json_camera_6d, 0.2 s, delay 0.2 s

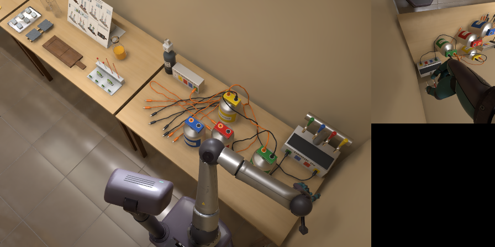R 514 287 1295, 87 -5 50, -50 4 87, 11, tips 15 28 124, 15 66 126, 7 43 74, -10 40 66, -22 39 59. Base. Camera 2588, -4 -42 -91
{"arm": {"position": [0.514, 0.287, 1.295], "rotation": [0.059, 0.998, -0.013, -0.496, 0.041, 0.867], "gripper": 0.011, "thumb": [0.015, 0.028, 0.124], "index": [0.015, 0.066, 0.126], "middle": [0.007, 0.043, 0.074], "ring": [-0.010, 0.040, 0.066], "little": [-0.022, 0.039, 0.059]}, "base": [0.000, 0.000, 0.000]}

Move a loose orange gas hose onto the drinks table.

{"arm": {"position": [0.516, 0.288, 1.295], "rotation": [0.059, 0.998, -0.013, -0.496, 0.041, 0.867], "gripper": 0.012, "thumb": [0.015, 0.028, 0.124], "index": [0.014, 0.066, 0.125], "middle": [0.007, 0.043, 0.074], "ring": [-0.010, 0.041, 0.065], "little": [-0.021, 0.039, 0.059]}, "base": [0.006, 0.036, 0.000]}
